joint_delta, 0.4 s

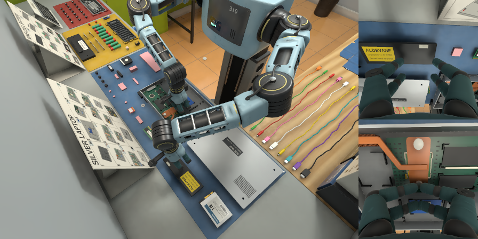R joints 86 10 -109 95 -92 71 -3, 378 30 18, -6 0 -100, -3 -100 0, 3, tips 19 -8 107, 19 11 107, -19 6 107, -19 -5 107. L joints 91 31 -110 63 -75 82 -61, 547 233 62, -17 0 -98, 0 -100 0, 54, tips 18 35 131, 19 -35 131, -19 -35 131, -19 35 131. Torso joints 682. Base. Camera 703 467 750, -33 -44 -84, -78 62 -2

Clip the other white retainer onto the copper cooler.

R504504508502514509495497t500507497i500488494m500493494r500507494 L503504500508499500504501t500500500i500500500m500500500 B500500500
